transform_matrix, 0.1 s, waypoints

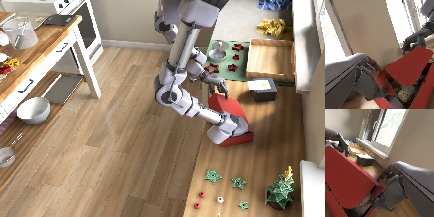R 199 -121 110, 17 39 -91, 87 38 33, 28, tips 15 16 124, 23 76 126, 5 44 74, -11 40 66, -27 38 60. L 184 93 112, 27 -54 -80, -78 37 -51, 22, tips 14 -22 124, 23 -74 125, 5 -43 70, -11 -40 62, -27 -37 56. Base. Camera -113 -967 1138, -1 71 -70, 99 -8 -10
right matrix: -0.471 0.866 0.169 0.199 0.839 0.381 0.388 -0.121 0.272 0.325 -0.906 0.110; gripper: 0.028; thumb: 0.015 0.016 0.124; index: 0.023 0.076 0.126; middle: 0.005 0.044 0.074; ring: -0.011 0.040 0.066; little: -0.027 0.038 0.060
left matrix: -0.569 -0.777 0.271 0.184 -0.758 0.367 -0.539 0.093 0.319 -0.512 -0.798 0.112; gripper: 0.022; thumb: 0.014 -0.022 0.124; index: 0.023 -0.074 0.125; middle: 0.005 -0.043 0.070; ring: -0.011 -0.040 0.062; little: -0.027 -0.037 0.056
base: 0.000 0.000 0.000

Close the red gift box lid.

right matrix: -0.470 0.866 0.169 0.198 0.841 0.381 0.385 -0.121 0.269 0.323 -0.907 0.111; gripper: 0.019; thumb: 0.015 0.024 0.124; index: 0.022 0.069 0.125; middle: 0.005 0.044 0.072; ring: -0.011 0.040 0.064; little: -0.027 0.038 0.058
left matrix: -0.568 -0.778 0.270 0.182 -0.759 0.367 -0.538 0.094 0.320 -0.510 -0.799 0.113; gripper: 0.007; thumb: 0.015 -0.027 0.124; index: 0.022 -0.068 0.125; middle: 0.005 -0.043 0.069; ring: -0.011 -0.040 0.061; little: -0.027 -0.037 0.055
base: 0.000 0.000 0.001
